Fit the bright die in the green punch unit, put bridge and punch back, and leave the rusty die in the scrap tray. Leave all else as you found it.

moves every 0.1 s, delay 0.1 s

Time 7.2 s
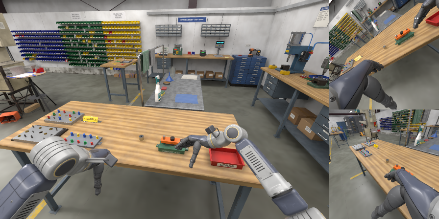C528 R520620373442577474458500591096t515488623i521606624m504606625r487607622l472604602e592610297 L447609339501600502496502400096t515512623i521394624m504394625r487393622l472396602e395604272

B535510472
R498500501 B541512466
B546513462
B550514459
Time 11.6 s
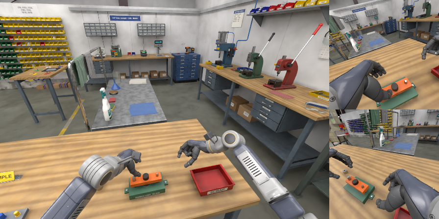C528 R520627372442577473458500591029t515516624i516577625m506544574r490541566l479539560e591613294 L473626360540590520519513403051t515485625i521420625m504417625r488417622l472416609e411620271

L511525504501498497500
L507522502
L504515500501500499500t500501500
L501506499
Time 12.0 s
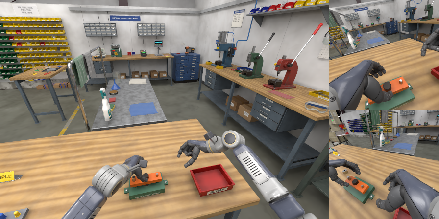C528 R520627373442577473458500591029t515517624i515577626m506544574r490540566l479539560e591613294 L477637363543588522522514403055t515488625i521418625m504417625r488417622l472415609e416625267

hold
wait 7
L500499498
hold
L499499498
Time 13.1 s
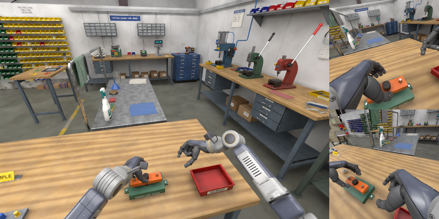C528 R520627373442577473458500591029t515517624i515577626m506544574r490540566l479539560e591613294 L478637362543587523522514403056t515488625i521418625m504417625r488417622l472415609e417626266

hold
hold
L500507499e498500500
L501514499t500496500i500504500m500504500r500504500l500505500e500502497
L500515498t500495500i500505500m500505500r500505500l500506500
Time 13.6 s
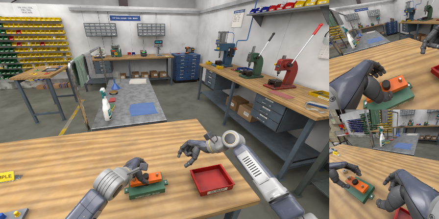C528 R520627373442577473458500591029t515517624i515577626m506544574r490540566l479539560e591613294 L478639362543587522522514403055t515488625i521418625m504418625r488417622l472416609e416626266

L500514498i500505500m500505500r500505500
L500513499t500496500i500502500m500501500r500503500
L500511499t501488498i500506499m500503499
L499506499t500498500i500502500m500502500
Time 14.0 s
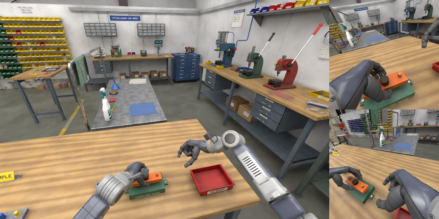C528 R520627373442577473458500591029t515517624i515577626m506544574r490540566l479539560e591613294 L478646362543587522522514403044t515482624i521424625m504422625r488423622l472421609e418628263

L499501499t500503500i500499500m500501500
hold
Lt499497500i500504500m500504500r500504500l500505500
Lm500505500r500505500l500506500
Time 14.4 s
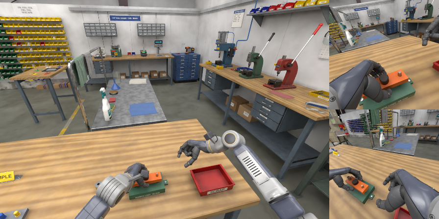C528 R520627373442577473458500591029t515517624i515577626m506544574r490540566l479539560e591613294 L478647362543587522522514403043t515482624i521424625m504424625r488423622l472421609e418629262

Li500505500m500505500r500505500l500506500
Lt500501500i500499500m500505500r500505500l500506500
Lt501487498i500507499m500503499r500505500
Lt503472493i500514497m500506498l500502500
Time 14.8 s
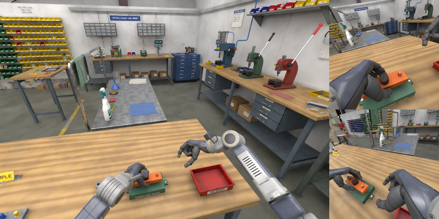C528 R520627372442577473458500591029t515517624i515577626m506544574r490540566l479539560e591613294 L478647362543587523522514403038t515481624i521427625m504429626r488429622l472429609e418629262

Lt504461486i499520495m500509497r500505499l501502500
Li499519494r500506498
L499499499500500500500t503462485i499522493m500512496l501503500
L499499499i500522494
hold
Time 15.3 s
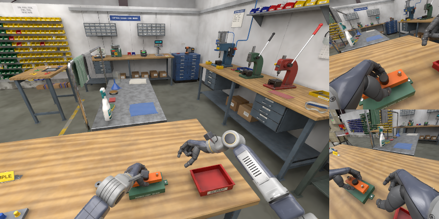C528 R520627372442577473458500591029t515517624i515577626m506544574r490540566l479539560e591613294 L478647362543587522521514403034t515478624i520428625m504429625r487430622l472430609e418629262

hold
L499495499500501500500
L499491499500503500500
L499485499
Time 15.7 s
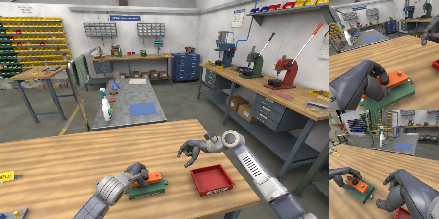C528 R520627372442577473458500591029t515517624i515577626m506544574r490540566l479539560e591613294 L478647362543588521520513403034t515478624i521428626m504429625r487430622l472430609e418628263

L500480498
L500475498
L499474498
L499473498e493489512
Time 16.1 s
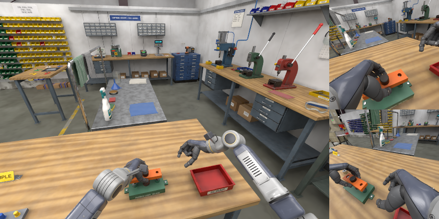C528 R520627372442577473458500591029t515517624i515577626m506544574r490540566l479539560e591613294 L478639362544588521518514403034t515478624i521429626m503430625r487431622l472431609e416627265

L499472499e493488513
L499471498e495488514
L497471498e495488513
L488473496e492491506
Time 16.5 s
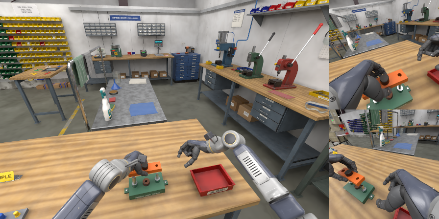C528 R520628372442577473458500591029t515517624i515577626m506544574r490540566l479539560e591613294 L478628362544588521519514403034t515478624i521429626m503430625r487431621l472431609e414622270

R498499498500499500500 L477478494501499499500e489496496
R490499496501496499500 L464488490501497498500t502462485r501505499l499502500e486503483
R480499495502493498500 L453495487501496498500e485508473
R469499494502489498500 L448498487501496497500e487510470
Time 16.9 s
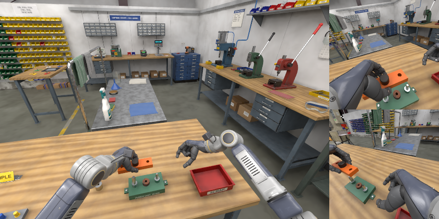C528 R517628372443577471454500589029t515517624i515577626m506544574r490540566l479539560e590613295 L466621359544587523522514403034t515478624i521429626m503430625r487431622l472431609e409621268

R461499493503486497500 L448498487501496497500l500503500e489508471
R459499492503485496500 L449498487500496498500e491506472
R459499492503485496500 L450498487500496498500e493505475
R459499492503484497500 L451497487501497498500e494504477
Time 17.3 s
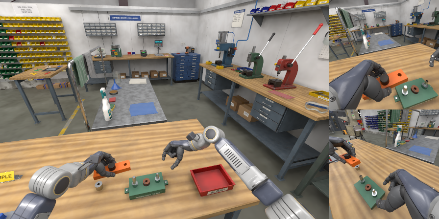C528 R501628369455581463437499577029t515517624i515577626m506544574r490540566l479539560e585609304 L444622354546585527528514405034t515478624i521429626m503430625r488431622l471432610e406625254

R460501491503485497500 L450497487501497498500e494502479
R466507492503487497500 L450497487501496498500e493500481
R474514494502490498500 L450498486501496497500e493500483
R485518496501495499500 L450498487500496497500e493498486
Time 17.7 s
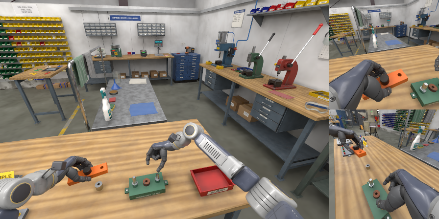C528 R486630366467585458421500562029t515517624i515577626m506544574r490540566l479539560e574604313 L422622349548582531534515407034t515478624i521429626m503430625r488431622l471432610e404627244

R495518498501498500500 L451497487500496498500e493496489
R501512498 L452497487501496498500e492495490
L454497488501496498500e491495492
L463497490500497499500t501462485m501510497l501503499e491494495
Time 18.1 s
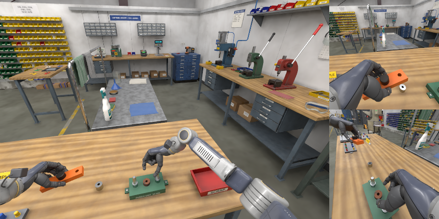C528 R483637365469585458419500559029t515517624i515577626m506544574r490540566l479539560e570606314 L400622344549580535540514410034t515478625i521429626m503430625r488431622l471432610e402626238

L475497492500498499500e493495498
L487497495e496497499
Le498499500
hold
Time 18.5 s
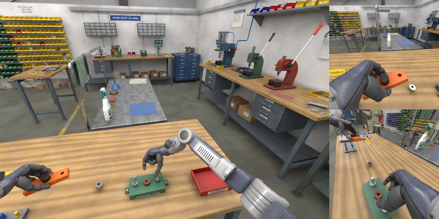C528 R483637365469585458419500559029t515517624i515577626m506544574r490540566l479539560e570606314 L390622342550579536543514411034t515479624i521429626m504430625r488431622l472431609e399625236

hold
hold
hold
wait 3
R503499499 L503496499
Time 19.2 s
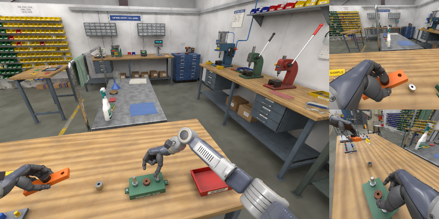C528 R483637365469585458419500559029t515517624i515577626m506544574r490540566l479539560e570606314 L390622342549579536543514411034t515479624i521429626m504430625r488431622l472432609e399625236

hold
hold
hold
R499507497
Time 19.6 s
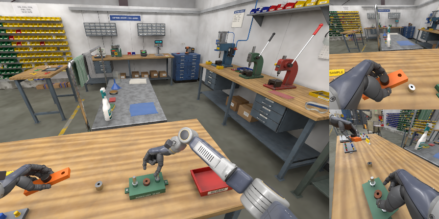C528 R483637366469585458419500559029t515517624i515577626m506544574r490540566l479539560e570606314 L390622342549579536543514411034t515479624i521429626m504430625r488431622l472432609e399625236

R496515495
R494520494
R494520494t500503500i499497500
R495516495t501506499i500495499r500500499l500500499
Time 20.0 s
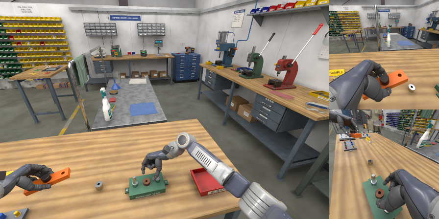C528 R481644364469585458419500559029t515517624i515577626m506544574r490540566l479539560e569608312 L390622342549579536543514411034t515479624i521429626m504430625r488431622l472432609e399625236

R498513497t500502500i500498500r500499500l500499500
R500512497
R500510497e498501500
R500506498r500501500
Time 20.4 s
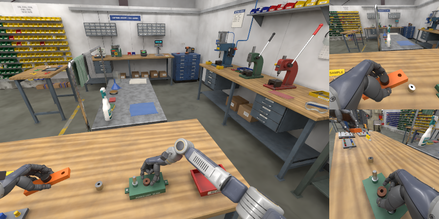C528 R480650363469585458419500559025t515519624i515575625m506544574r490540566l479539560e567611311 L390622342549579536543514411034t515479624i521429626m504430625r488431622l472432609e399625236

Rl500501500
hold
Rt500504500i500495500
Rt500505500
Ri500494500
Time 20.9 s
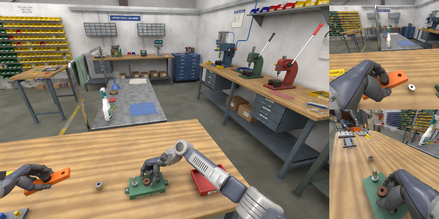C528 R479651363469585458419500559023t516520625i515573626m506544574r490541566l479539560e567611311 L390622342549579536543514411034t515479624i521429626m504430625r488431622l472432609e399625236

Rt499505500i499494500
Rt499504500i500494500
Rt499505500i500492499
Rt499499500i500491499
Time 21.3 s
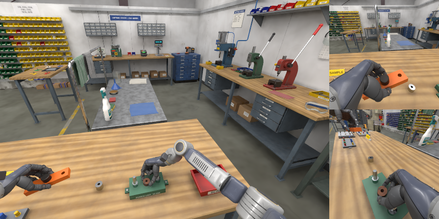C528 R479651363469585458419500559016t515525625i515569626m506544574r490541566l479539560e567611311 L390622342549579536543514411034t515479624i521429626m504430625r488431622l472432609e399625236

Rt500507498i501491498m500500499r500500499l500500499
Rt501514496i502485496m500500497r500500497l500500497
Rt501521494i503480493m500500497
Rm500500497r500500497l501500497
Rm500500497r500500497
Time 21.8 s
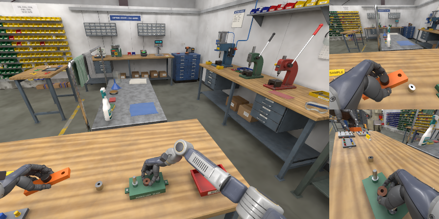C528 R479651363469585458419500559014t516526624i515566626m506544572r490541564l479539557e567611311 L390622342549579536543514411034t515479624i521429626m504430625r488431622l472432609e399625236

Rt501518495i503481494m500500497l501501498
Rm500500497r500500497l500500498
hold
Rm500500497r500500497l500500498
R502498499
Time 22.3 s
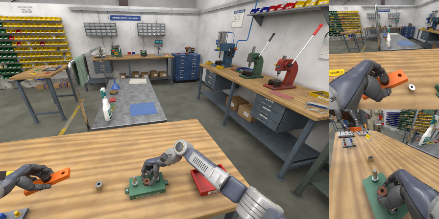C528 R479651363469585458419500559014t516526624i515566626m506544567r491540559l479540554e567611311 L390622342549579536543514411034t515479624i521429626m504430625r488431622l472432609e399625236

R502495499m500500497r499501498l500501498
R502489499
R502482499
R502473498t501519495m500501499r500501499l500501499
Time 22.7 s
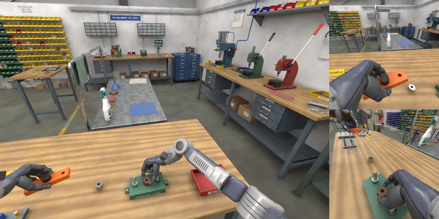C528 R479648363469585458419500559014t515526624i515566626m506544564r490541557l478541552e567611311 L390622342549579536543514411034t515479624i521429626m504430625r488431622l472432609e399625236

R502466498500501500500t501514496i502487496
R506458499500502500500t501512497i502489497m500501499r500501499e509484508
R512456500500505500500t501514496i502487496r500502499e514483506
R523470500500510500500t501515496i502484495
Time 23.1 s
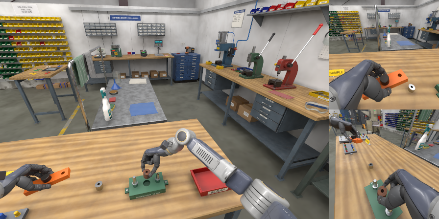C528 R481633363468585459421500561015t515526624i515567626m506545563r490542556l478542551e570606313 L390622342549579536543514411034t515479624i521429626m504430625r488431622l472432609e399625236

R533489500500515500500t501517496i502482495
R537499500500517501500t502519495i503481494
R538501501500517501500
R538503501500516500500e523509476
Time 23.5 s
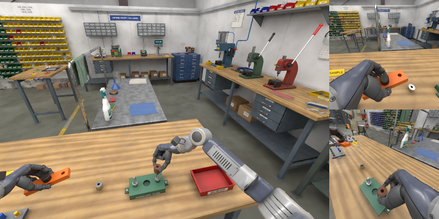C528 R494628364459585467437500578015t515526624i515566625m506545562r490543556l478542551e581608307 L390622342549579536543514411034t515479624i521429626m504430625r488431622l472432609e399625236

R539504501500516500500e521509475
R541507501499517500500e518511473
R542508501500517500500e515512472
R543509501500517500500
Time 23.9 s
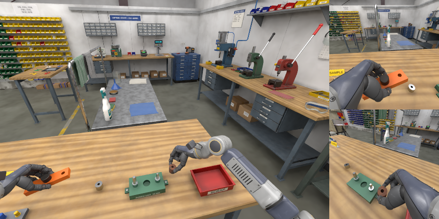C528 R511631366452585479459500591015t515526624i515566625m506545562r490543556l478542551e591613295 L390622342549579536543514411034t515479624i521429626m504430625r488431622l472432609e399625236

R543509501500517500500
R543509501500516499500
R543510501500516499500e505509474
R542510501500517500500e503509475
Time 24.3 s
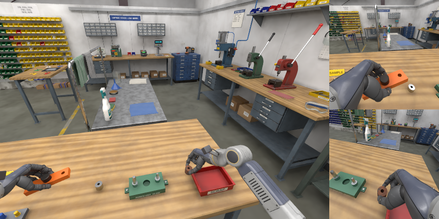C528 R530635368448585492484500599015t515526624i515566625m506545562r490543556l478542551e594619281 L390622342549579536543514411034t515479624i521429626m504430625r488431622l472432609e399625236

R542509501500517500500e500509477
R542509501500517500500e498509479
R540509501500516500500e497508482
R532507500500513500500e497506487
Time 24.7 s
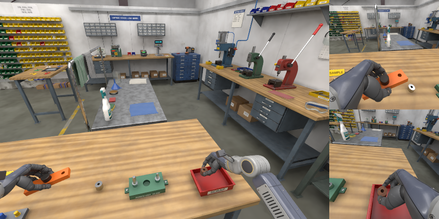C528 R548640369448585506510500599015t515526624i515566625m506545562r490543556l478542551e595623270 L390622342549579536543514411034t515479624i521429626m504430625r488431622l472432609e399624237

R523504500500509500500
R512502499500504499500
hold
hold
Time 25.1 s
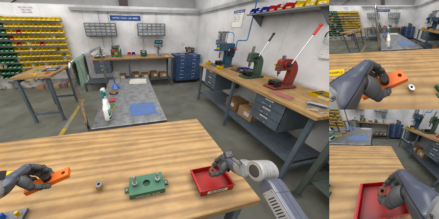C528 R556642370449585511521500598015t515526624i515566625m506545562r490543556l478542551e593625266 L390622342549579536543514411034t515479624i521429626m504430625r488431622l472432609e399624237

R500498499500500500500
hold
R501501499
R500509498
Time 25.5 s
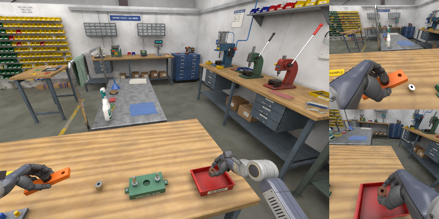C528 R556642370449585511521500598015t515526624i515566625m506545562r490543556l478542551e594625266 L390622342549579536543514411034t515479624i521429626m504430625r488431622l472432609e399624237

R500518498
R501522499
R501521499
R501516498
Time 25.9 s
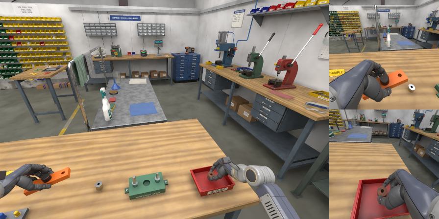C528 R556650370449585511521500598015t515526624i515566625m506545562r490543556l478542551e591628264 L390622342549579536543514411034t515479624i521429626m504430625r488431622l472432609e399624237

R501510498
R501504499
hold
Lt501461485i499521494l502502500
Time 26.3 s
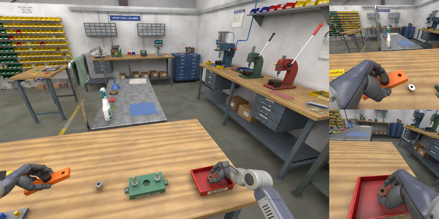C528 R556654370449585511521500598015t515526624i515566625m506545562r490543556l478542551e589629263 L390622342549579536543514411034t515479624i521429626m504430625r488431622l472432609e399624237

hold
R500500498t501514496i502486496
Rt500505499i500495499
R501499499t500499500i500501500 Lm501511496l500502500
R501499499t500498500i500502500
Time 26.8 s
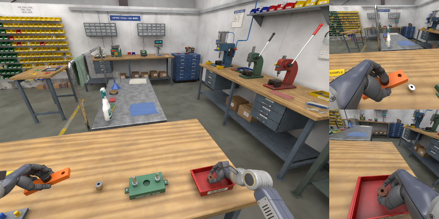C528 R556654370449585511521500598015t515526624i515567626m506545562r490543556l478542551e588629263 L390622342549579536543514411034t514479624i520429626m504430625r488431622l473431609e399625237

R501498499t500497500i500503500
R501493499t500496500i500504500e505496502
R501486499t500492500i500508500m500499505r500498504l500499504e507494504
R501476498t500494500m500498507r500499503l500499503e509492506
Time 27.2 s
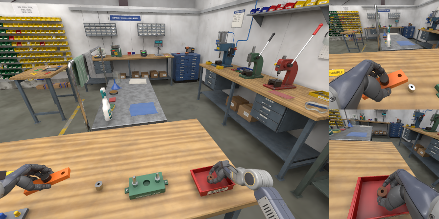C528 R556653370449585511521500598021t515522624i515571626m506545562r490543556l478542551e589629263 L390622342549579536543514411034t514479624i520429626m504430625r488431622l472431609e399624237

R498467498m500499508r500498506l501498506e512490510
R488462498500499501500m500500506r500499504l500499503e512488516
R475462498500497501500m500500504r500500504l500500503
R461474498500495501500m500500503r500500502l500500502
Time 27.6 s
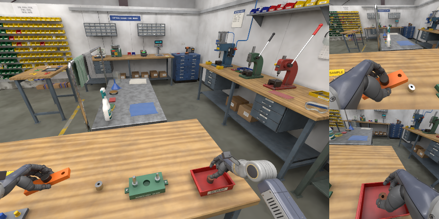C528 R554640370449585511521500598029t515517624i515577626m506543571r490541562l478539557e594625267 L390622342549579536543514411034t514479624i520429626m504430625r488431622l472431609e399625237

R451488498500494501500r500500502l501499502
R447494497500494502500r500500502l501500501e492498522
R447495496500494502500r500500502l501500501e492497523
R448495497501494501500r500499501e489497525
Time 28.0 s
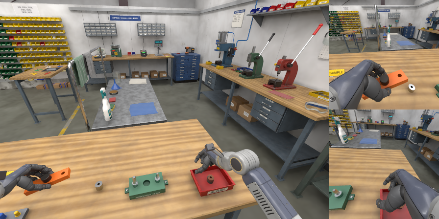C528 R533633369447584506513501599029t515516624i515577626m506543574r490541565l479539559e593623276 L390622342549579536543514411034t514479624i520429626m504430625r488431622l472431609e399625237

R448495497501494501500r500499501e486496527
R448496497500494502500e484495528
R448497497500494502500e482495528
R448498497500494502500e480494528
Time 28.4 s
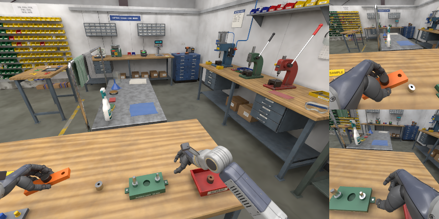C528 R509631368445583501503501600029t515516624i515577626m506543574r490540566l479539559e587621288 L390622342549579536543514411034t514479624i520429626m504430625r488431622l472431609e399625237

R448499497500494502500e478493528
R448498497501494502500e475492527 Lt503461485i500520494m501510497r500504499l500503499
R448498496501494502500e472492525
R448499496500494502500e470491524
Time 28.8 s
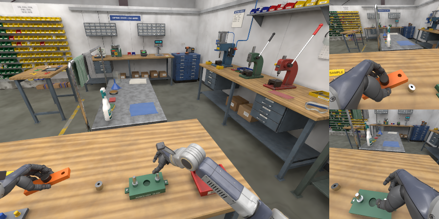C528 R486631367443582496494501600029t515516624i515577626m506543574r490540566l479539559e577618300 L390622342549579536543514411034t514479624i520429626m504430625r487430622l472431609e399625236

R448500497500494501500e468489523
R448500497501494501500e466488521
R449502497501494502500e465489518
R450507497500494502500e464491514
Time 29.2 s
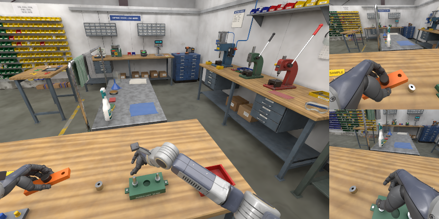C528 R461631365443581490484501599029t515516624i515577626m506543574r490540566l479539559e563613310 L390622342549579536543514411034t514478624i521429626m505430625r487430622l472431609e399625236

R451513497500494502500e463492510
R454521497501494502500e464494505
R460526498501495502500e466496502
R471525498500496501500
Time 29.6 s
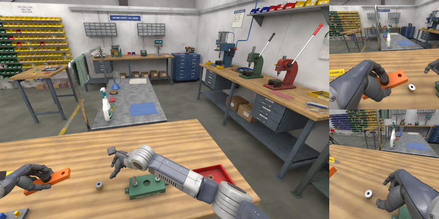C528 R439637364442580484474501597029t515516624i515577626m506543574r490540566l479539559e547610315 L390622342549579536543514411034t514478624i521429626m505430625r487430622l472431609e400625236

R482520499500497501500
R493510500
R500503499
hold
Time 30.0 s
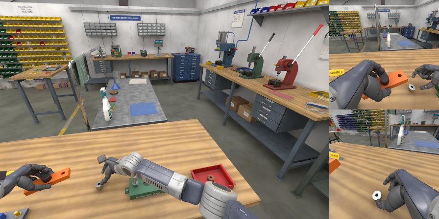C528 R429646364442579481470500595029t515516624i515577626m506543574r490540566l479539559e539609314 L391622342549579536543514411034t514478624i521429626m505430625r487430622l472431609e400625236

hold
hold
hold
hold
R496505496 Lt504461485r501505499
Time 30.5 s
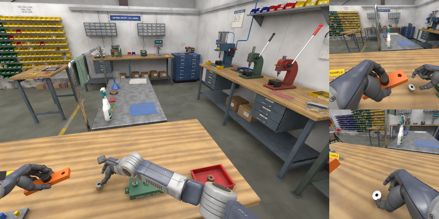C528 R429646364442579481470500595029t515516624i515577626m506543574r490540566l479539559e539609314 L391622342549579536543514411034t514478624i521429626m505430625r487430622l472431609e400625236

R490511493t500503500i500497500
R491513493t500505499i501494499m500500499r500500499
R494513495t500502500i500498500m499500500r499500500
R498512497t500505499i501494499m500500499
